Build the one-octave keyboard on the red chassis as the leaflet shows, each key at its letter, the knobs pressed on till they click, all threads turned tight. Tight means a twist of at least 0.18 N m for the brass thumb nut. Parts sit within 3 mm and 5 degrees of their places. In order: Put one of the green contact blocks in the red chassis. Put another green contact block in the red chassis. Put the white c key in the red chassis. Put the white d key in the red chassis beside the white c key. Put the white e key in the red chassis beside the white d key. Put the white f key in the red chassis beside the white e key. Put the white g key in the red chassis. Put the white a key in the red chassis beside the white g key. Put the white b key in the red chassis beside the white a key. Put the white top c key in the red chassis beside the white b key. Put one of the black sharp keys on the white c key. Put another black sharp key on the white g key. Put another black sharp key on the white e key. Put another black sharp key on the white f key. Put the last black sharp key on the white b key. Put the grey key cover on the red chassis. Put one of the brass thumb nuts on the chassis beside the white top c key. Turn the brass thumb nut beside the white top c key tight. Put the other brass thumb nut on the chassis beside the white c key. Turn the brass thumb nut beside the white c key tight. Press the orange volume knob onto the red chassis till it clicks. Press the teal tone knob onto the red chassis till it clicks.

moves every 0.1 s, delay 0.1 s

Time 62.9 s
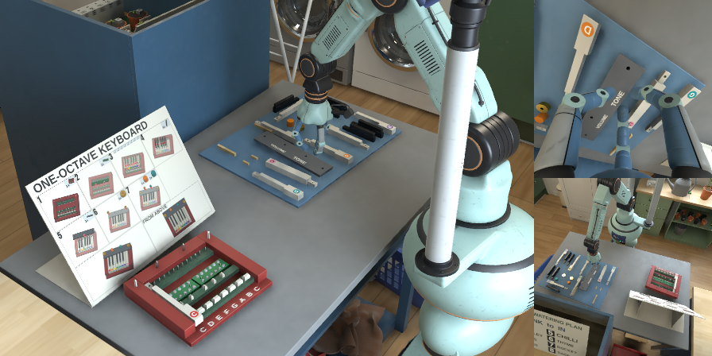C536 R536769657500600500435500424026t500479647i518511647m482510647e572640613

R523510539
R515516526500500500500
R507517513
R502513505
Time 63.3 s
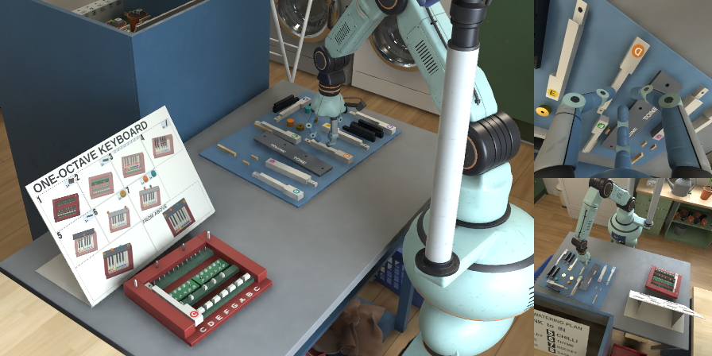C536 R544775669500600499435499424026t500479647i518511647m482510647e575646622

R500507501
R500503500
hold
hold
